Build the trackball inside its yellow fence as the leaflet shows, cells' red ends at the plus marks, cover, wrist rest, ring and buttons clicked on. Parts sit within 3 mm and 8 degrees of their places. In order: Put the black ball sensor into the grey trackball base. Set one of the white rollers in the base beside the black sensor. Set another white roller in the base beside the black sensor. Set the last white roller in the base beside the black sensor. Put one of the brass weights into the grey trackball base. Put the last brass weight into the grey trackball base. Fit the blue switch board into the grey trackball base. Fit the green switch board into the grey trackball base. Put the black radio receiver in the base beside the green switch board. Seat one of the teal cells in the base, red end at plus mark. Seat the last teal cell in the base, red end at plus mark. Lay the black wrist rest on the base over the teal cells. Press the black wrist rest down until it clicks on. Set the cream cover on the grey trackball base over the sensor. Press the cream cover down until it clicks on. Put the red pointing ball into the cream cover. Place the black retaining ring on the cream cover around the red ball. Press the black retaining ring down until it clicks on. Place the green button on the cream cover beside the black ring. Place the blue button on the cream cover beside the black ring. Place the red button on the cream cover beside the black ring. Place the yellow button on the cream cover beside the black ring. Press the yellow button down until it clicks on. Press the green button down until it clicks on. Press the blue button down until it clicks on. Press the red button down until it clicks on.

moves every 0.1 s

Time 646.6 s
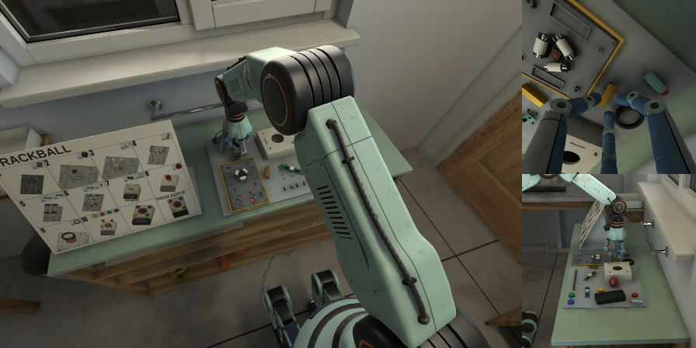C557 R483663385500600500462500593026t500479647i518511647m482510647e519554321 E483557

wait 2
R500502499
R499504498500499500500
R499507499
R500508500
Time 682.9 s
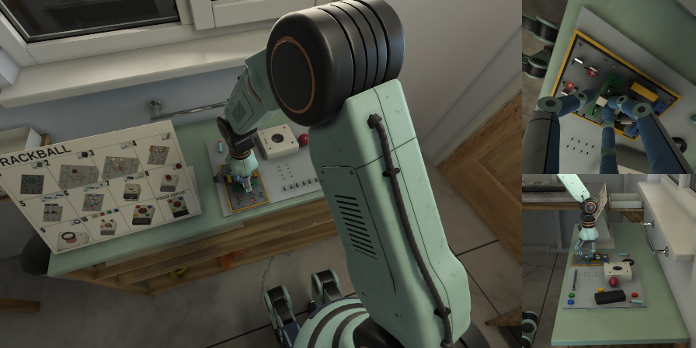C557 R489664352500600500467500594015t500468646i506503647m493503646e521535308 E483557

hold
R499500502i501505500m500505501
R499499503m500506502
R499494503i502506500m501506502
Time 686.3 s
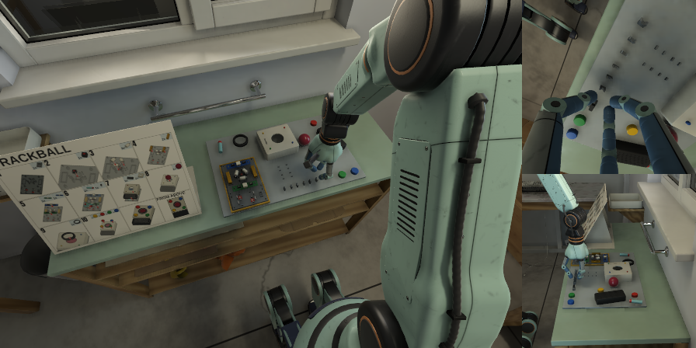C557 R552660362499600500468500595016t500472647i509505647m491505646e551528310 E483557

R524505503
R510505502
R503503501
R500502500
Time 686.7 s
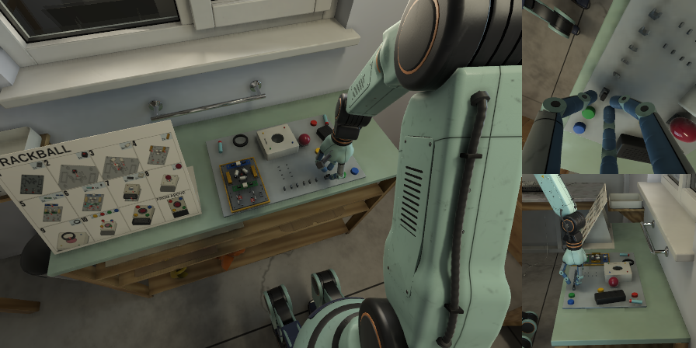C557 R558661363500600500468500595016t500472647i509505647m491505646e553529312 E483557

hold
hold
hold
hold
R500505500
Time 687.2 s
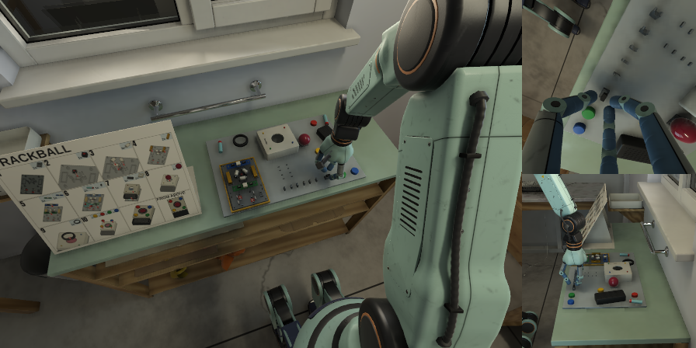C557 R558662363500600500468500595016t500472647i509505647m491505646e553529312 E483557

R500511500
R500510500
R500506500
R500502499
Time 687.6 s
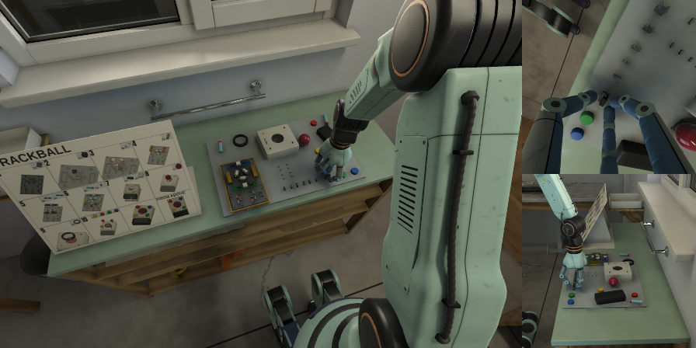C557 R558665363500600500468500595016t500472647i509505647m491505646e553531314 E483557

R500501498
hold
hold
hold
Rt500506500i496497500m504497500
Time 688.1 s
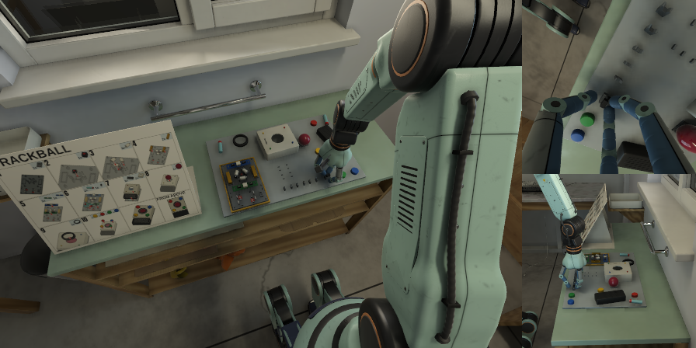C557 R558666362500600500468500595016t500472647i509505647m491505646e553531314 E483557

hold
Rt500506500i495497500m504497500
Rt500506500m504498500
Rt500506499
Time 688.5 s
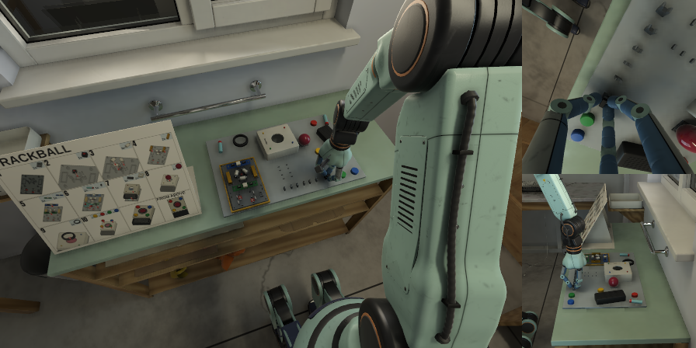C557 R558666362500600500468500595007t500480647i506502648m493503648e553531314 E483557

Rt500506500
Rt500502499i495499498m504499498
Rt500504498i491496495m508496495
Rt500506497i489495494m510495494
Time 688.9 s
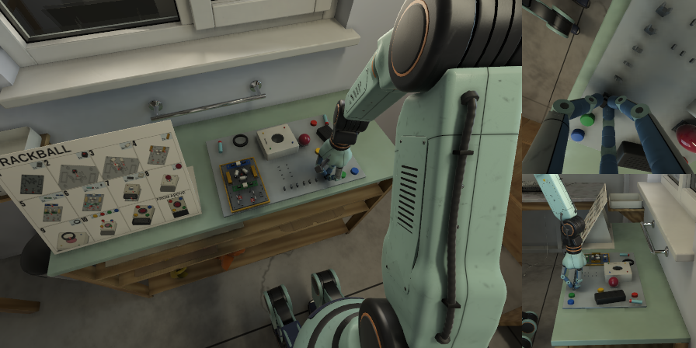C557 R558666362500600500468500595005t500482647i506502648m494502648e553531314 E483557

Rm511495494
hold
hold
R501493500
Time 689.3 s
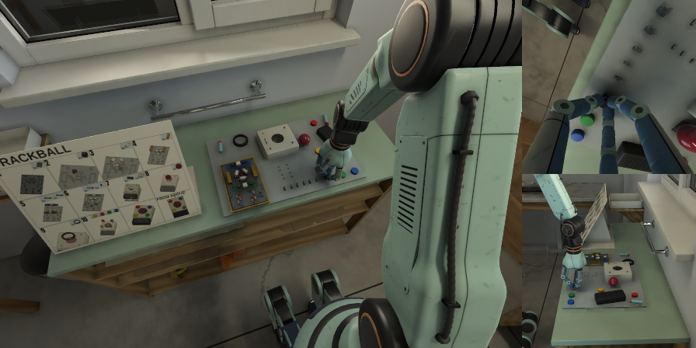C557 R558666362500600500468500595004t500483647i506502648m494502648e553531314 E483557

R499487499500501500500
R493485497500506500500
R484486495500514499500
R469490490500526499500
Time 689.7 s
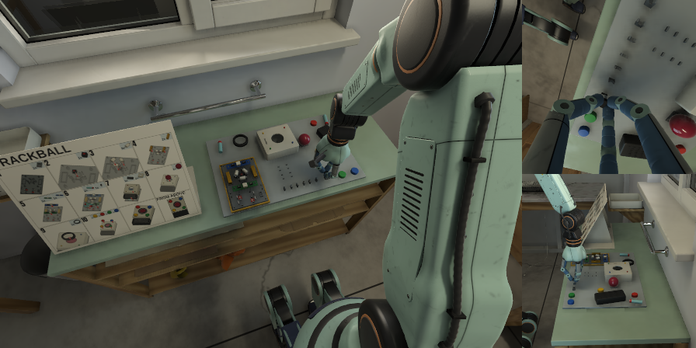C557 R553659361500600500483500599004t500483647i506502648m494502648e552527310 E483557

R455496485500537500500
R448498482500544500500
R447499482500546500500
R444500481500548500500
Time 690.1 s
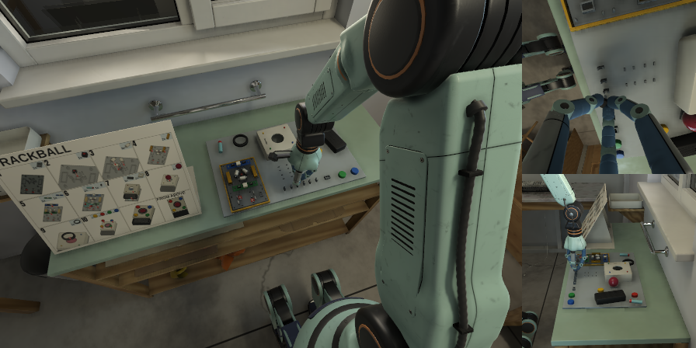C557 R531658352501600500547499588004t500483647i506502648m494502648e543524305 E483557

R445500481500547500500
R448501482500545500500
R453502484500541501500
R465503488500531501500
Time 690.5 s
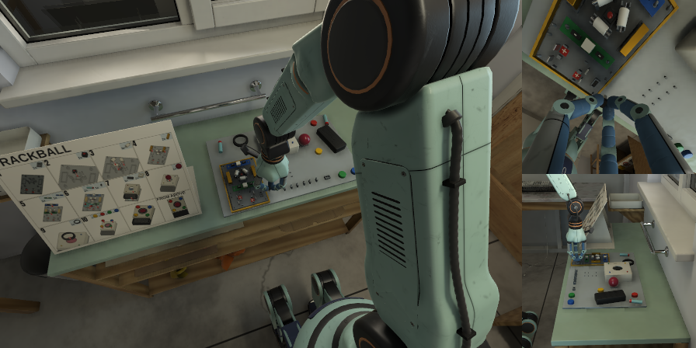C557 R509659344501600500590500543004t500483647i506502648m494502648e533525302 E483557

R478504492500520501500
R489504497500510500500
R497503500500503500500
R500502500
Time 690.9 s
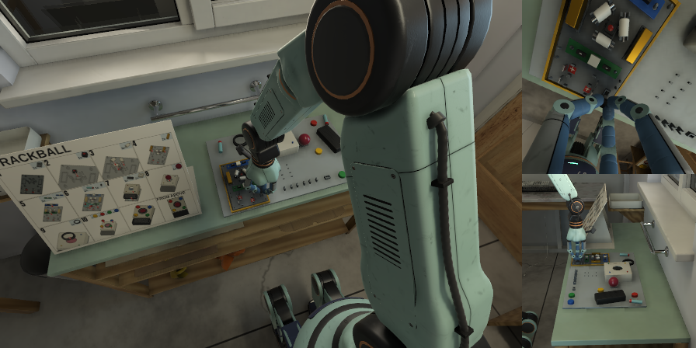C557 R505660343500600500595500531004t500483647i506502648m494502648e530526302 E483557

hold
hold
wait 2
R500502502500501500500
R500503503500502500500
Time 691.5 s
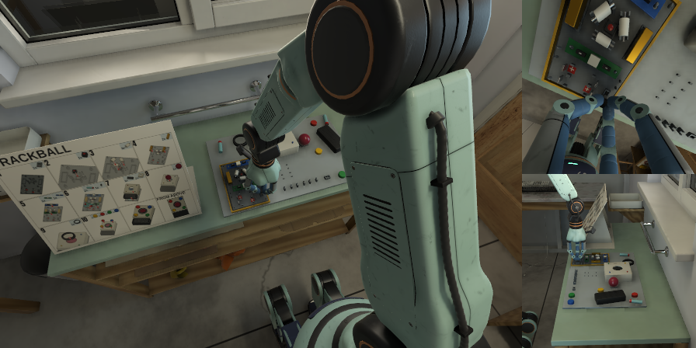C557 R505661343500600500595500531004t500483647i506502648m494502648e530526302 E483557

R500506502500502500500
R500508501
R500507500
R501505500
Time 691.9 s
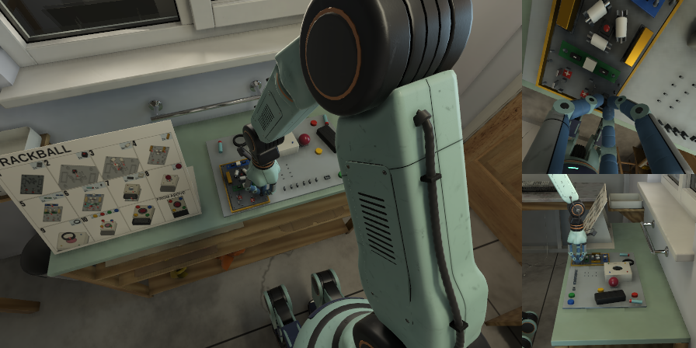C557 R505664344500600500596500529004t500483647i506502648m494502648e529528304 E483557

hold
hold
hold
Rt500498499i501502500m499502500
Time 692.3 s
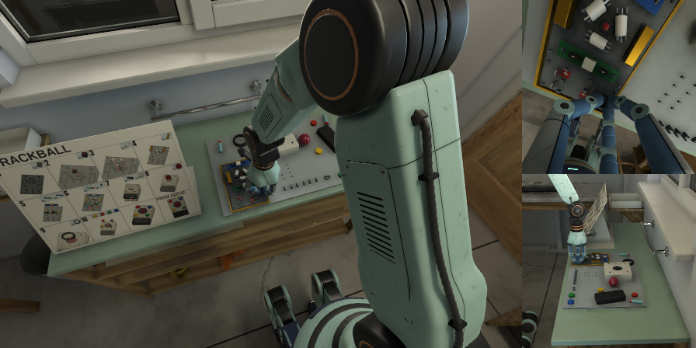C557 R505664344500600500596500529004t500483646i506502648m494502648e529528305 E483557

hold
Rt500498499i501502500m499502500
Rt500497500i501502500m499501500
Rt500497500i501501500
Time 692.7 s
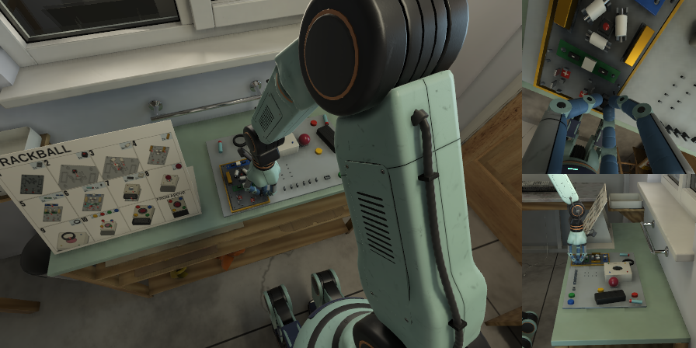C557 R505664344500600500596500529009t500480646i507504648m492504648e529528305 E483557

Rt500496501
Rt500496500m500500499
Rt500496500i500500499
Rt500496500m501500499
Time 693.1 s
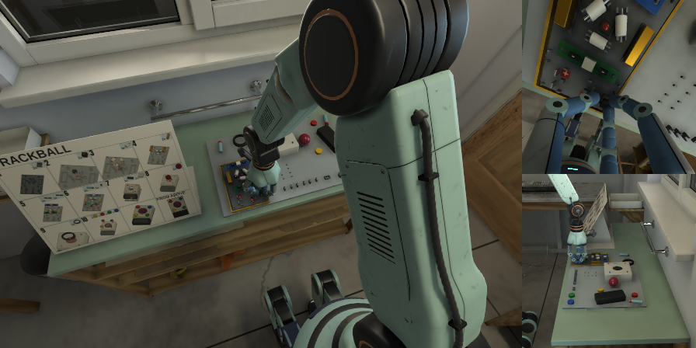C557 R505664344500600500596500529013t500475646i508505648m492504647e529528305 E483557

Rt500496500i499500499
Rt500495501i499499499
Rt500494502
Rt500493503
R500500500t500492503
R501499500
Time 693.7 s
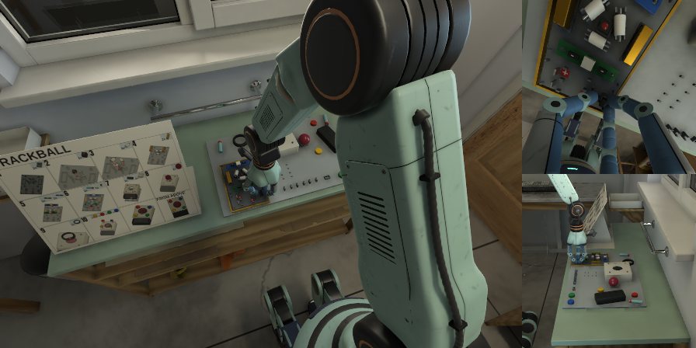C557 R505664344500600500596500529014t500472647i508504647m492504647e529528304 E483557

R500493500t500492502
R499488500t500493501
R500490500t500498499
R500496500t500504499
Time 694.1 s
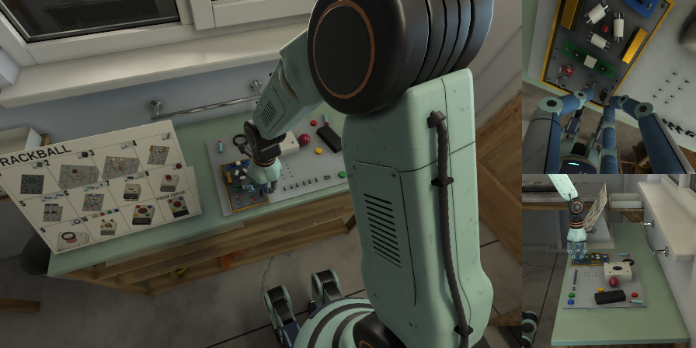C557 R505660344500600500596500529018t500466648i508504647m492504647e530526302 E483557

Rt500505499
Rt500504500
R501500501500499500500t500503500
R505496507500493500500
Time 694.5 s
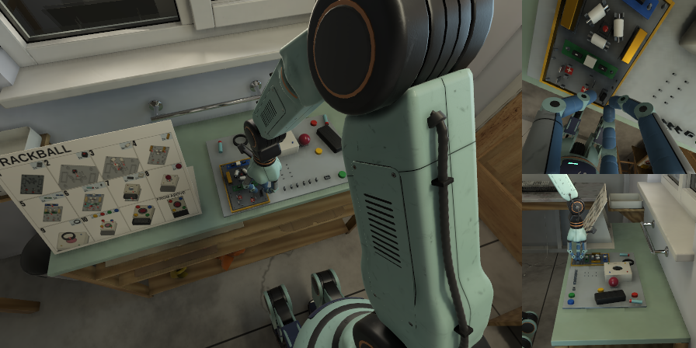C557 R506660344500600500595500531015t500471647i508504647m492504647e530526302 E483557

R511492515500485500500
R520492528500472501500
R528493540500460501500
R534494547500452500500
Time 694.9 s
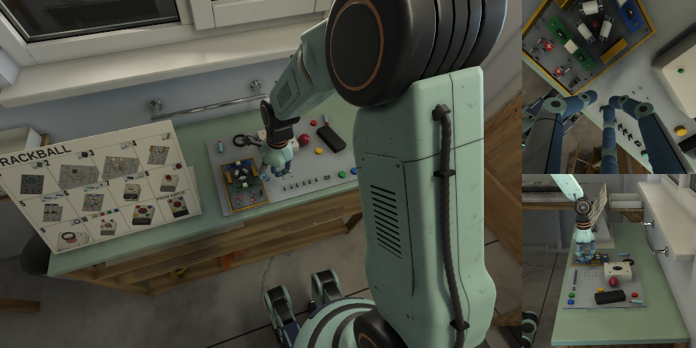C557 R515657358500600500570500571014t500472647i508504647m492504647e534527306 E483557

R536494549500449500500
R536494551500447500500
R536495550500448500500
R536495550500448500500
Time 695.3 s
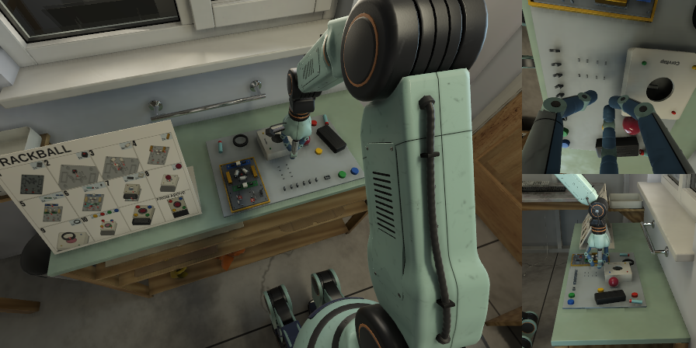C557 R531654381500600499500501600014t500472647i508504647m492504647e541534315 E483557

R536496550501448500500
R537498551501447500500
R536501550501448500500
R536506550501448500500
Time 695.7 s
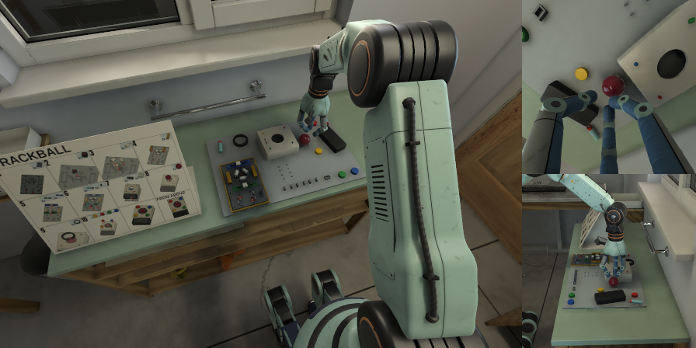C557 R545653401500600500436500576014t500472647i508504647m492504647e548547326 E483557

R535510549501449500500
R532512545500453500500
R527512539501460500500
R522513532501467501500
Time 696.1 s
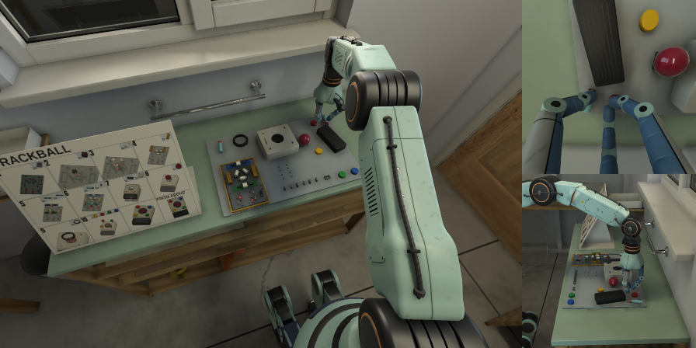C557 R560658422500600499401500511014t500472647i508504647m492504647e556571337 E483557

R516515524501476500500
R509514515501485500500
R503509507
R500504502
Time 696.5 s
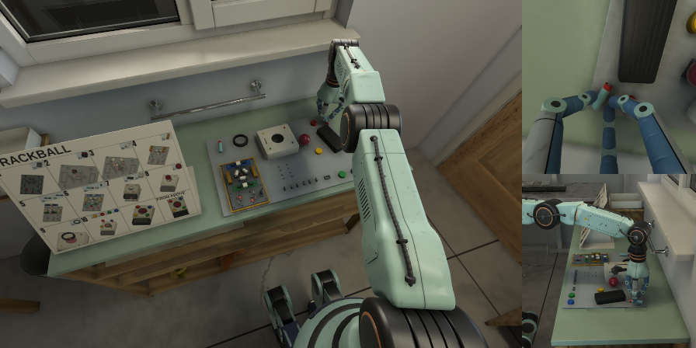C557 R563663427500600500400500493014t500472647i508504647m492504647e560592341 E483557

hold
hold
hold
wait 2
R501501501
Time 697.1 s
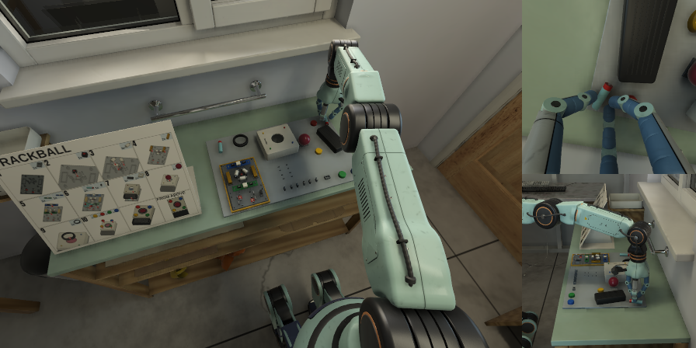C557 R563663427500600500400500493014t500472647i508504647m492504647e560592341 E483557

R501503501500499500500
R500507500
R500508500
R500507500
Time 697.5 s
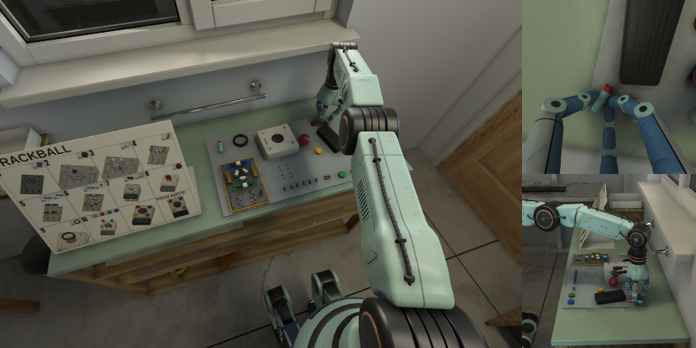C557 R563665427500600500400500492014t500472647i508504647m492504647e560595341 E483557

R500505500
R500503500
hold
hold
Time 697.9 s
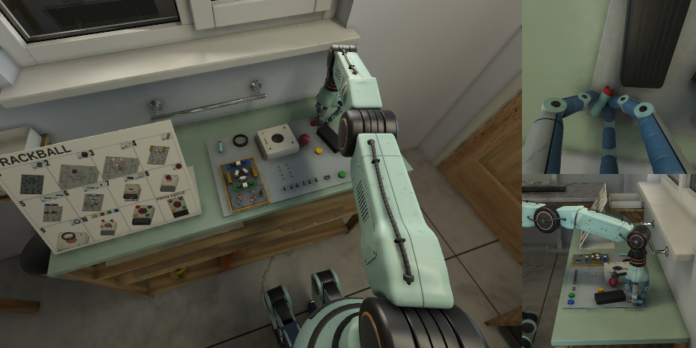C557 R563667427500600500400500492014t500472647i508504647m492504647e560596341 E483557

Rt500500499
Rt500507500i496498500m504498500
Rt500506500
Rt500505500
Rt500502499i496498498m504498498
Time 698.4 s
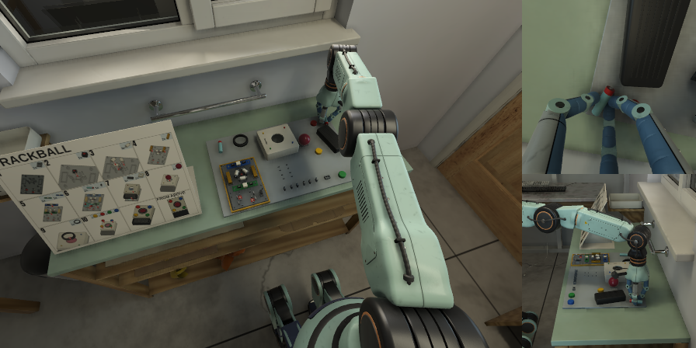C557 R563667427500600500400500492010t500476647i507503648m493504648e560596341 E483557

Rt500505498i492496495m508495495
Rt500506497i491495494m509495494
Rt500507497i491495494m510495494
hold
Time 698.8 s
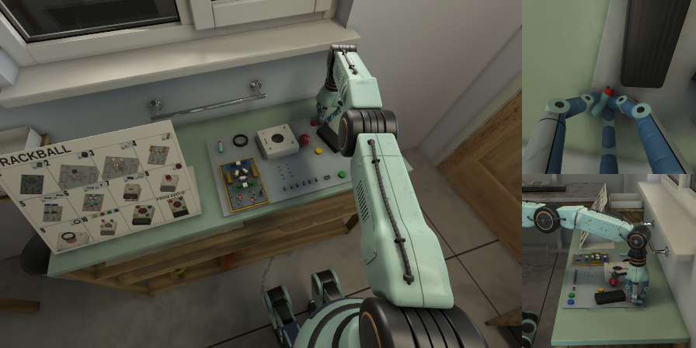C557 R563667427500600500400500492008t500477646i506503647m494503647e560596341 E483557

Rt500506498m509495495
hold
hold
R500494500
R499488500
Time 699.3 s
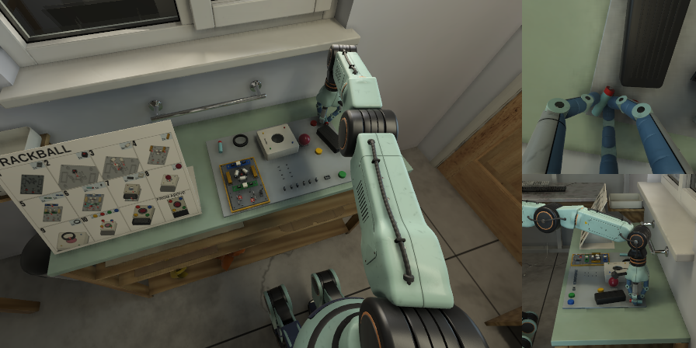C557 R563666427500600500400500492008t500477647i506503647m494503647e560595341 E483557

R495481495500503500500i491496495
R488477487500506500500
R477478475500511500500
R467484464500516499500
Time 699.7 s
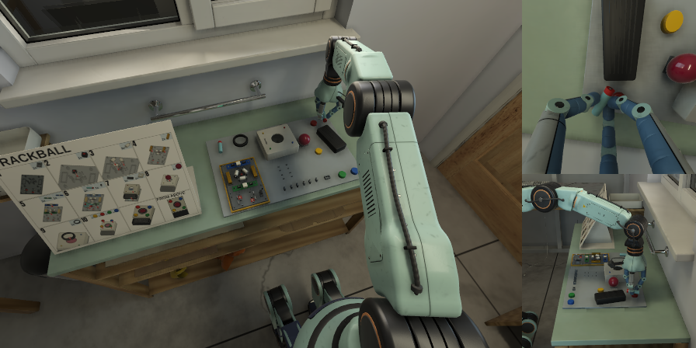C557 R558658422500600500400500502008t500477647i506503647m494503647e556573338 E483557

R462486457500520499500
R459488454499521500500
R459493454499521500500
R459498454499521500500
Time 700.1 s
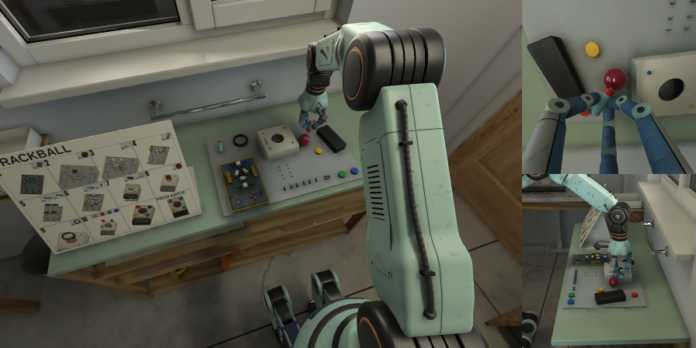C557 R541653402500600501405500532008t500477647i506503647m494503647e547548326 E483557

R460501455499520500500
R460501455499520500500
R460503455499521500500
R459505455499521501500
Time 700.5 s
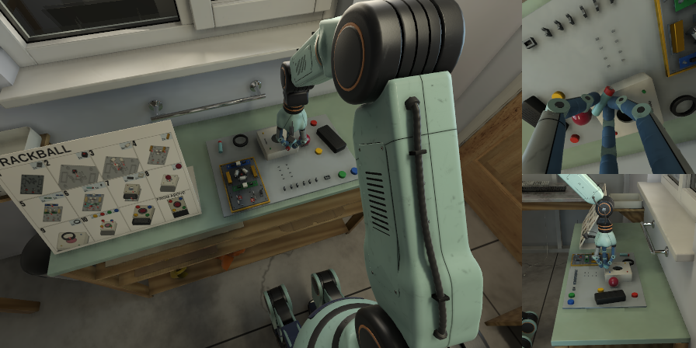C557 R523653382501600501420500560008t500477647i506503647m494503647e539536316 E483557

R460506456499521501500
R460506457499521500500
R460506456499520500500
R460506455499521500500
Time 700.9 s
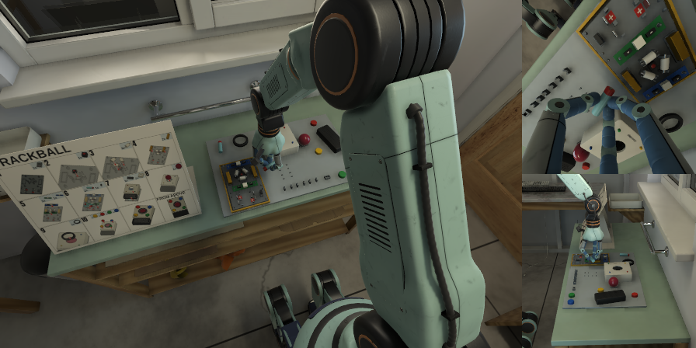C557 R506656362500600500442500581008t500477647i506503647m494503647e531531308 E483557

R461506457500520500500
R465507462500518500500
R474508472500514501500
R484509483499509501500
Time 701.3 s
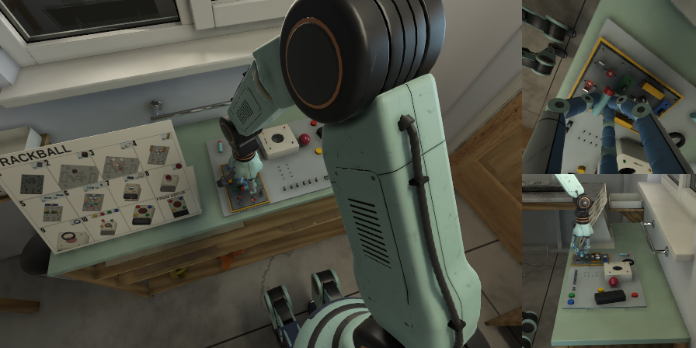C557 R492659346500600501465499594008t500477647i506503647m494503647e524529303 E483557

R493507492
R498504498500501500500
R500502500
hold
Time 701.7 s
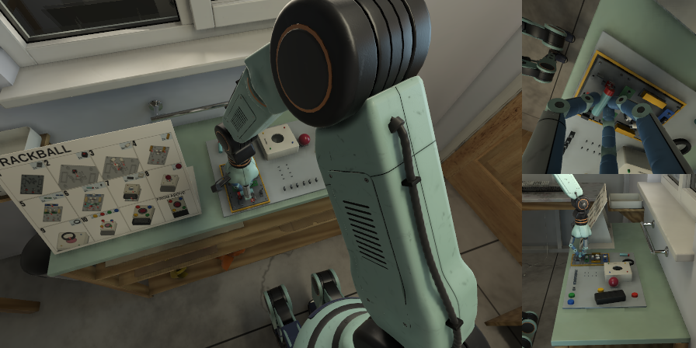C557 R490662344500600500469500595008t500477647i506503647m494503647e522530303 E483557

hold
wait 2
R500502500
R499503500500501500500
R499504500
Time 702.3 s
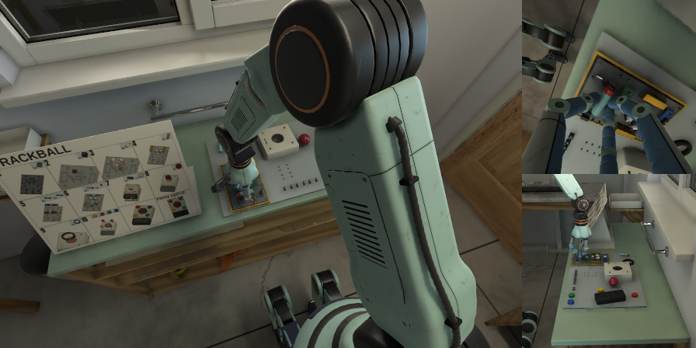C557 R489662344500600500469500595008t500477647i506503647m494503647e522530303 E483557

R500504500
hold
R501501501
R501501500
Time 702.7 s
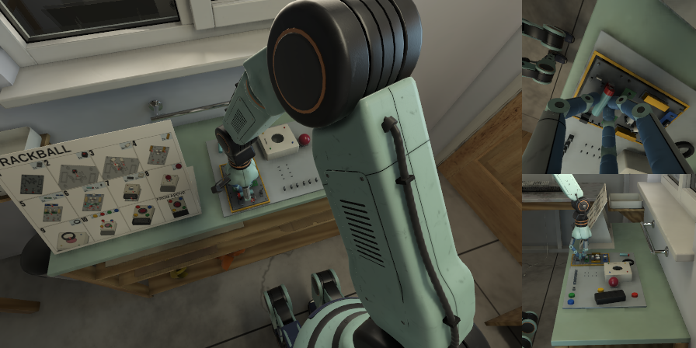C557 R489663344500600500470500595008t500477647i506503647m494503647e522531304 E483557

R501502500
hold
R500501500
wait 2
Rt500498499i501502500m498501500
hold
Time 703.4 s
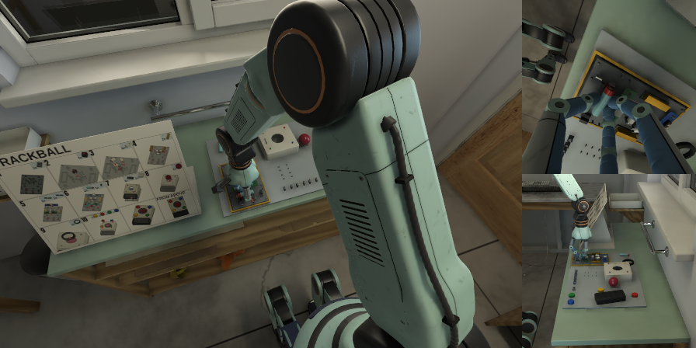C557 R490664344500600500470500595009t500477646i506503647m494503647e522531304 E483557

Rt500498499i501501500m498501500
Rt500497500m500500499
Rt500496500m501500499
Rt500495501m502500499
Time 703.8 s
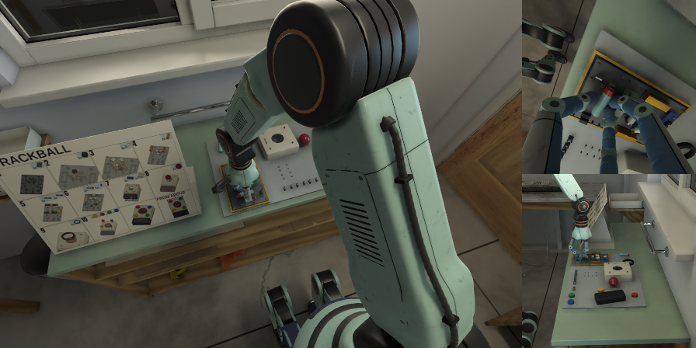C557 R490664344500600500470500595014t500472646i507504647m492504647e522531304 E483557

Rt500495501
Rm501499500
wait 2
R499500501
R499498502
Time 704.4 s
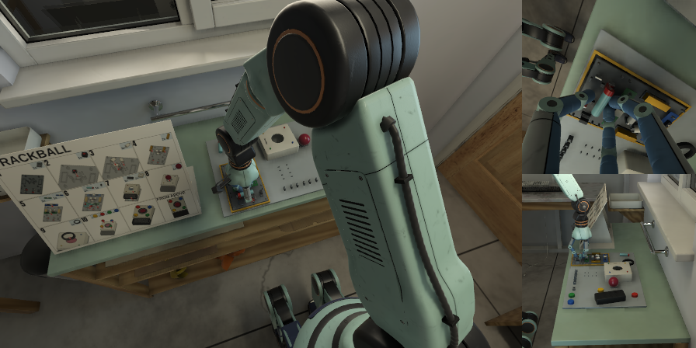C557 R489664344500600500470500595017t500468647i508504647m493504647e522531304 E483557

R500491501
R500485500
R500488500
hold
